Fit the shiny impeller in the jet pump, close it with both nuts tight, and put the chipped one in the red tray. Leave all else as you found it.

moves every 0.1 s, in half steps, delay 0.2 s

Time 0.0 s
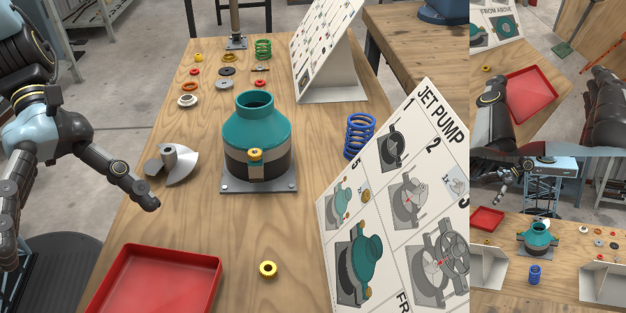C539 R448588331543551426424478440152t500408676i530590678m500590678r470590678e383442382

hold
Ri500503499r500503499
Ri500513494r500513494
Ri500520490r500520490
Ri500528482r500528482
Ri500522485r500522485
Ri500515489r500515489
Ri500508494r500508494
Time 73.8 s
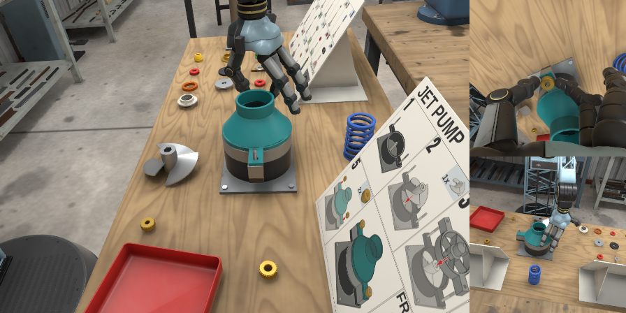C539 R509605438500600500583500444026t500473676i530610668m500523678r470610668e409479425

R500500500500414500500t500517493m500473488r500492506
R500498500500402500500t500515494i500492506m500476490r500492506
R500498500500402500500t500514495i500492506m500478491r500492505
R500498500500404500500t500513496i500492505m500480492r500492505
R500498500500404500500t500512496i500492505m500481493r500492505
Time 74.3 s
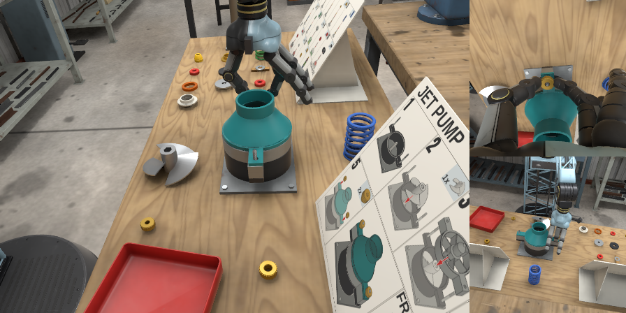C539 R509605438500600500599500489020t500476675i530615665m500520677r470614665e410479420

R500498500501404501500i500492505m500482493r500492505
R500500500501404501500t500511496i500492504m500484494r500492504
R500500500500428500500t500505499i500498501m500492498r500499501
R500500500500466500500t500499500i500504497m500499500r500505497
R501500501500516500500m500501500
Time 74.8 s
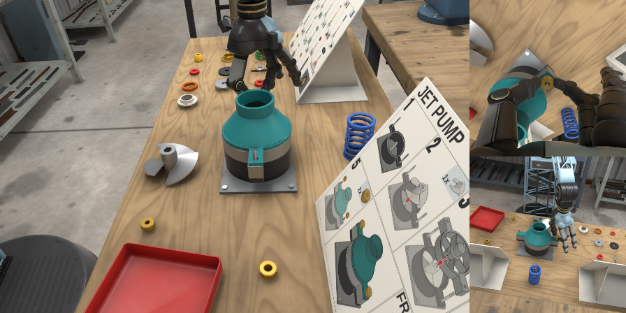C539 R509605438500600500570500571021t500476675i530603673m500520677r470602672e412480410

R501500499500562500500
R500500500500590500500t500499500i500502499
R500500500500598500500m500501500
R500500500500596500500m500500499
R500500500500596500500
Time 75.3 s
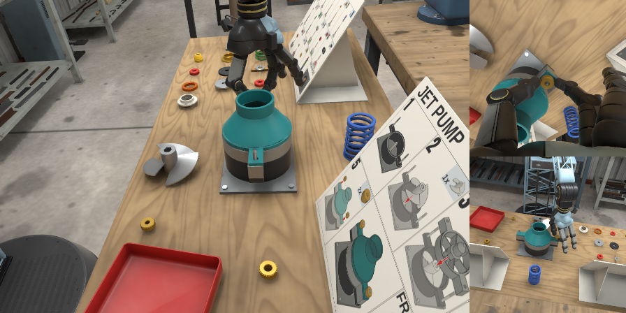C539 R509605438500600500585500553025t500474675i530607670m500522678r470607669e411480413

R500500500500596500500t500500499
R500500500500596500500
R499500499499594499500t500500501i500517487m500502501r500517487
R500498500499564499500t500500501m500503501
R499498501500526500500t500507498i500512491m500489497r500512492
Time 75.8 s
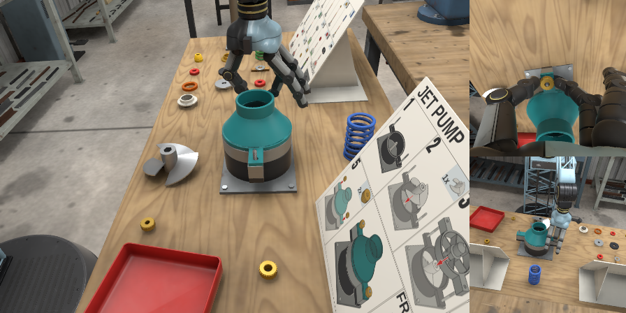C539 R509605438500600501594501465026t500473675i530607670m500522677r470607669e410479423

R500498500500474500500t500519493i500498502m500471488r500499502
R499500499500430500500t500527488i500492506m500459479r500493506
R500500500500408500500t500523490m500465482
R500498500500402500500t500521492i500492506m500468485r500492506e507504455
R500498500500402500500t500517494i500492505m500473489r500492506
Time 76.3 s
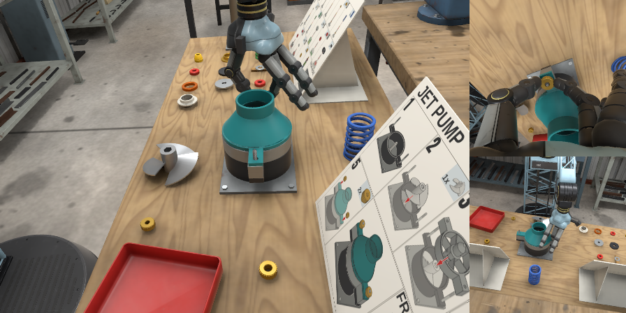C539 R509605438500600500592500460020t500477675i530619662m500520677r470620662e409479424

R500498500501404501500t500516495i500492505m500475490r500492505
R500498500501404501500t500514495i500492505m500477491r500492505
R500500500500404500500t500514495i500492505m500479491r500493504
R500500500500410500500t500510497i500495503m500485495
R500500500500442500500t500503499i500501499m500495498r500501500
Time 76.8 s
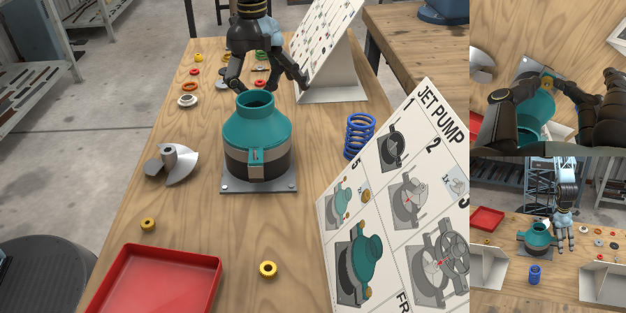C539 R509605439500600500588500548020t500476675i530607670m500519677r470607670e411480413

R501500499500484500500t500499500i500505497m500501500r500504498
R501500499500536500500
R501502499500576500500
R500500500500594500500t500499500m500500499
R499500501500598500500
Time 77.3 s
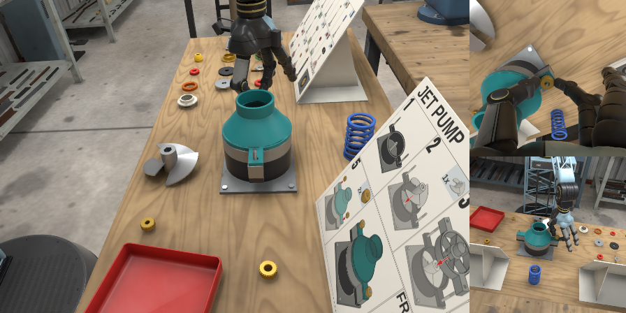C539 R509605438500600499567500574024t500474675i530606670m500522677r470607670e412480409

R499500501500598500500
R500500500500596500500
R500498500500596500500
R499498499500596500500
R500500500500584500500
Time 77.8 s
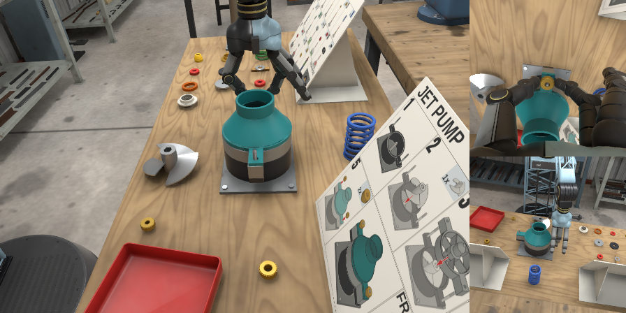C539 R509605438500600500600500494026t500473675i530607670m500522677r470608670e410479420

R500500500500548500500t500501500m500499501
hold
hold
hold
R500500500500502500500t500501500i500518487m500501500r500517487
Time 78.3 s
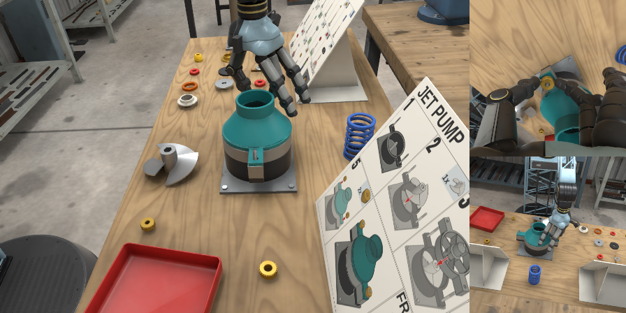C539 R509605438500600501580501440026t500474675i530607670m500523677r470608670e409479426

R500500500500496500500t500502500i500517488m500495499r500516487
R500500500500462500500t500510497i500508494m500484495r500508494
R500500500500424500500t500516494i500496503m500474489r500496503
R499500499500406500500i500492506r500492506
R499498499500404500500t500514495i500492506m500478491r500492506
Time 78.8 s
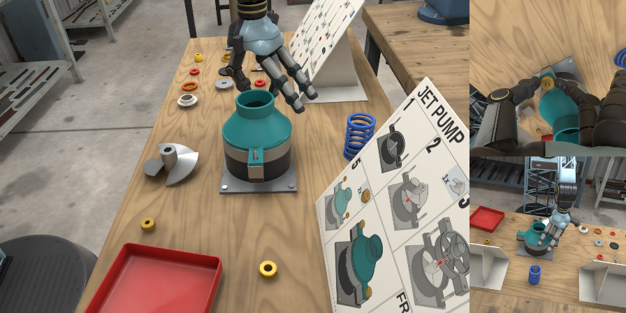C539 R509605438500600500586500449023t500475675i530622659m500522678r470621660e409479425

R500498500500404500500t500512496i500492506m500481493r500492506
R500498500500404500500i500492505m500482493r500492505
R500498500500404500500t500511497i500492505m500483494r500492505e507504455
R500498500500404500500i500492505m500484495r500493505
R501500499501416501500t500507498i500496502m500490497r500497502
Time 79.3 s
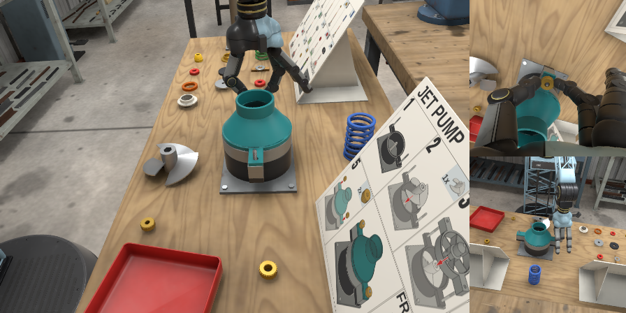C539 R509605439500600500594500535021t500476675i530610668m500520677r470610669e411479415

R501500499501450501500t500502499i500502499m500497499r500502499
R501500499500494500500t500500499i500505497m500500499r500502498
R501500499500544500500t500499500m500501500r500499500
R500500500500582500500
R501500501500596500500t500499500m500501500r500507495
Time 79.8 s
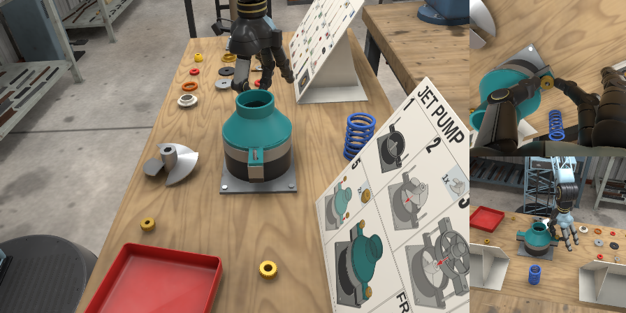C539 R509605438500600500560501580023t500475675i530606671m500521678r470602674e412481408

R499500501500598500500
R500500500500598500500m500500499
R500500500499596499500
R500498500499596499500
R500498500500596500500
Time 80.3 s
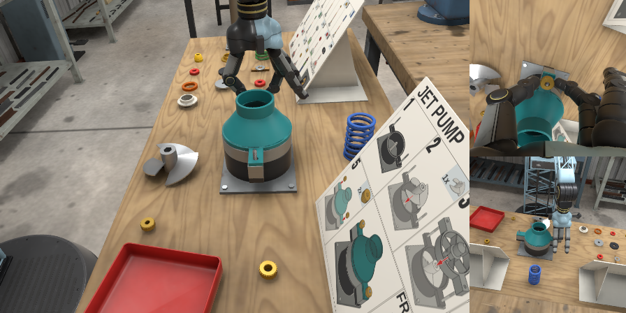C539 R509605438500600500600500508026t500473675i530608669m500523677r470601674e411479417

R500498500500578500500t500502500i500516487m500499501r500523483
R500500500500542500500t500503499i500516488m500496499
R500500500500496500500t500513496i500508494m500481493r500516488
R499500499500446500500t500521492i500493505m500468485r500501499
R499500499500414500500t500521492i500492506m500468485r500492506
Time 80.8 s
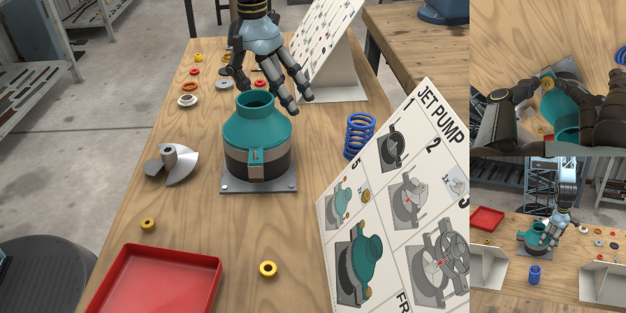C539 R509605439500600500580500440025t500474675i530619661m500523678r470617664e409479426

R499498499500404500500i500492506m500471487
R499498499500402500500t500517494i500492505m500473489r500492506
R500500497500402500500t500516494i500492505m500476490r500492505
R500500497500402500500t500514495i500492505m500478492r500492505
R501500499500402500500t500513495i500492505m500480492r500492505
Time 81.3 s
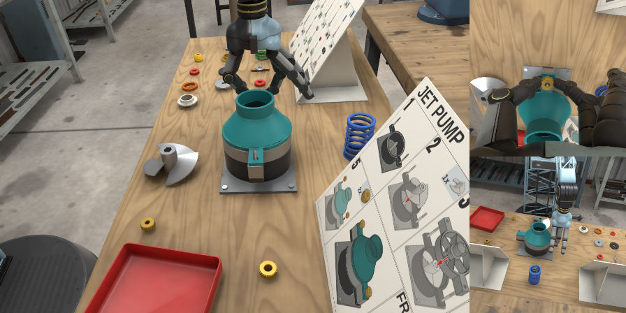C539 R509605439500600500600500506020t500477675i530612667m500520677r470614666e410479418

R501500499500404500500t500512496i500492504m500482493r500492504
R501500499501428501500t500506498i500499501m500491497r500498501
R501500499501464501500t500501500i500505497m500499500r500504498
R503500500500514500500t500499500m500501500
R503500500500562500500
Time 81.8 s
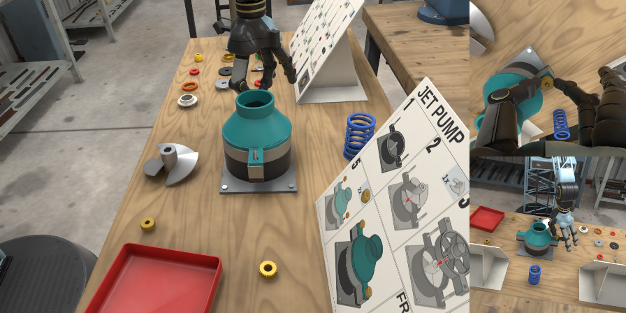C539 R509605439500600500562500578021t500476675i530601673m500520677r470602673e412480409

R503500500500590500500t500499500r500501499e495496528
R500500500500598500500m500500499
R499500501500596500500
R500500500499596499500t500501499
R500500500497596500500
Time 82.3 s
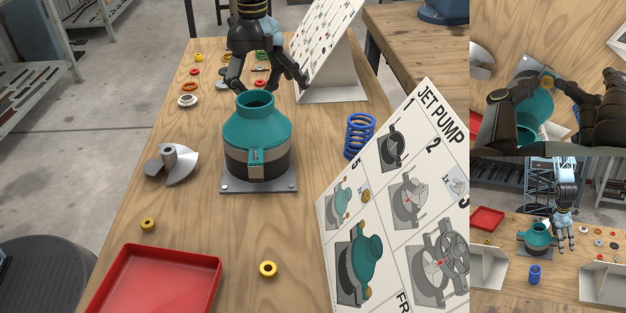C539 R509605438500600500593500536025t500474675i530607670m500522677r470608670e411479414

R500498500500596500500
R500500500500594500500t500501500i500517487m500500501r500516488
R499498499500566500500t500512496i500513491m500482494r500512491
Rt500523491i500504497m500466484r500503498
R500500500500474500500t500527488i500493505m500459478r500492506
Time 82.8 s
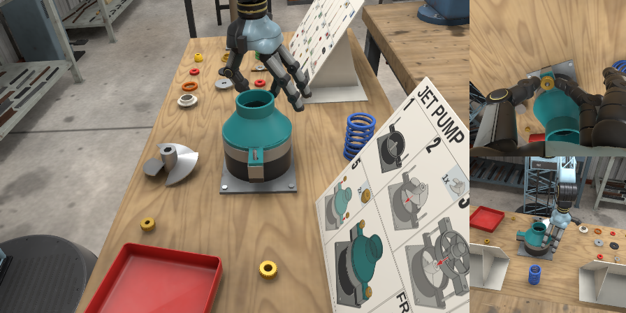C539 R509605438500600500586500450025t500474675i530610668m500523677r470611668e409479425

R500498500500430500500t500523490m500463481r500492506
R499498499500406500500t500522492i500492505m500466484r500492505
R499498499500402500500t500520493i500492505m500469486r500492505
R500498500500404500500t500517494i500492505m500472488r500492505
R500500500500404500500t500516494i500493504m500474489r500492505
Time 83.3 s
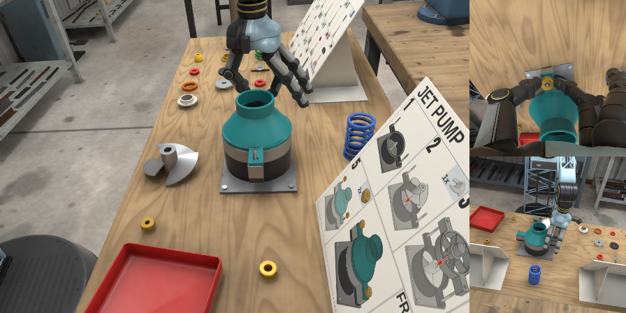C539 R509605439500600500598500478020t500477674i530611667m500520676r470611668e410479422

R501500499501404501500t500514495i500493504m500477491r500492505
R501500499501404501500t500513496i500493504m500479492r500494503
R501500499500410500500t500510497i500496502m500485495r500497501
R501500499501442499500t500504499i500501499m500495498r500502499e505506469
R503500500501484499500t500500499i500504497m500500499r500504498
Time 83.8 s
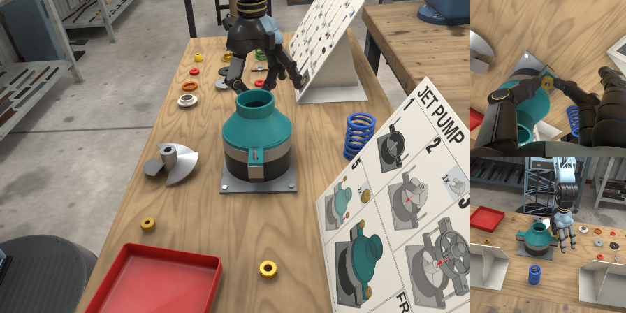C539 R509605438500600500578501563021t500476675i530600673m500520677r470599675e411480412

R503502500500536500500m500501500r500504498
R501502501500576500500t500499500i500503499
R501502501500594500500
R500500500500598500500
R499500501500598500500
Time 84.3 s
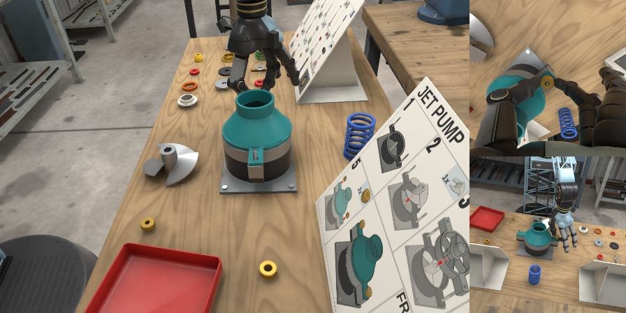C539 R509605438500600500579500562024t500474675i530602672m500522677r470602673e411480411

R499500501500596500500t500501499
R500498500500596500500
R501498499500596500500
R499498499500584500500
R500500500500548500500
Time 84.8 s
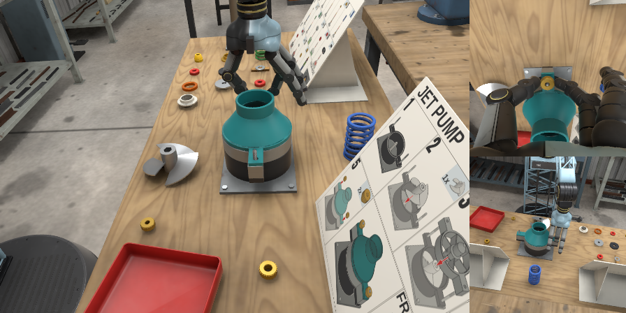C539 R509605439500600500597500476025t500474675i530603672m500522677r470602673e410479421

R500500500t500501500
Rm500499499
R499500499500500500500
R500500500
hold
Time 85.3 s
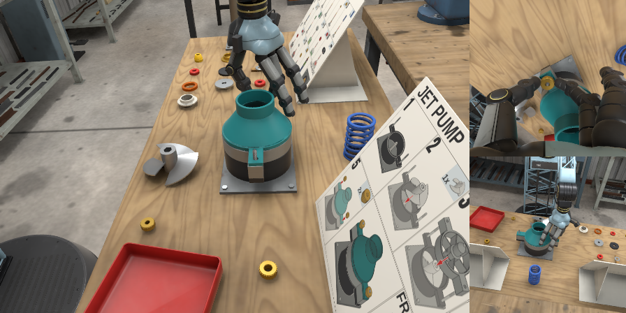C539 R509605438500600501580500440025t500474675i530603672m500523677r470602673e409479426

Rt500504499i500520486m500492498r500521485
R500500500500502500500t500515495i500515491m500476491r500515490
R500498500500492500500t500525490i500505497m500462482r500505497
R497498500500454500500t500525489i500492505m500463481r500492505
R497498500500420500500t500523491i500492506m500466484r500492505
R499498499500404500500t500520492i500492505m500470486r500492505
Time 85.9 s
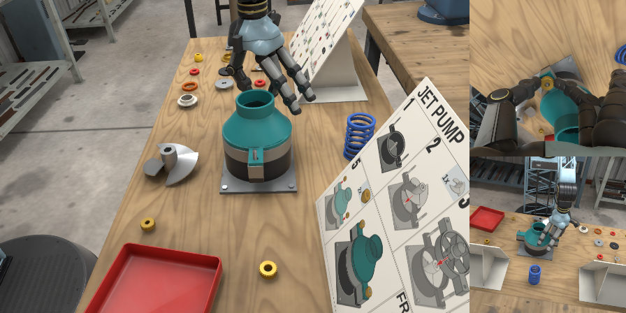C539 R509605438500600500581500442020t500476674i530618663m500520676r470616664e409479426

R499498499500402500500t500517494i500492505m500473489r500492505
R500498497500402500500t500516494m500475489r500492505
R500500497500404500500t500515494i500493504m500476490r500492504
R501500499500404500500t500515495i500494503m500477491r500493503
R501500499500404500500t500514495m500478491r500494503
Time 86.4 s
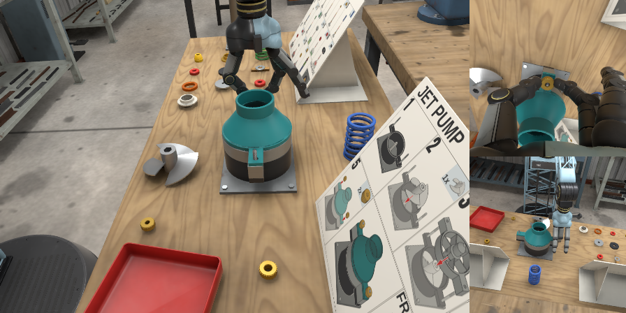C539 R509605439500600500598500521020t500477675i530604672m500520677r470603672e410479417

R501500499501420501500t500508498i500499500m500488496r500499501e507510460
R501500499501456501500t500501500i500503498m500499500r500503499
R504500498500504500500t500500499i500504498m500501500r500504498
R503500500500554500500t500500499
R503502500500586500500t500500499m500500499
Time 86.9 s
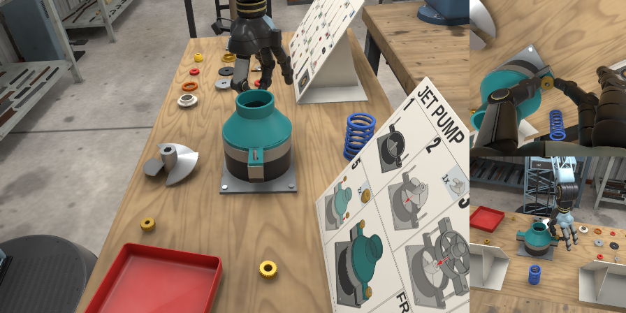C539 R509604438500600500559500581022t500476675i530599674m500521677r470597675e412480408

R500500500500598500500
R499500501499598499500
R499500501499596499500
R500500500500596500500
R500498500500596500500
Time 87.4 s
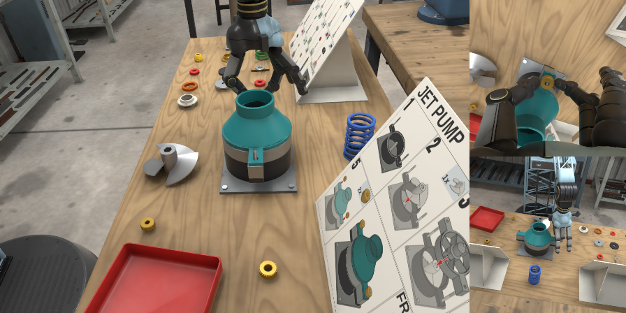C539 R509605438500600500597500522025t500474675i530602673m500522677r470600674e411479416

R500498500500596500500t500498501i500506496m500503501r500508496
R500498500500572500500t500510497i500519487m500485495r500521486
R500500497500536500500t500521492i500512492m500468486r500514492
R499500499500484500500t500529487i500499500m500456476r500500499
R497500500500436500500t500526488m500461479r500492505
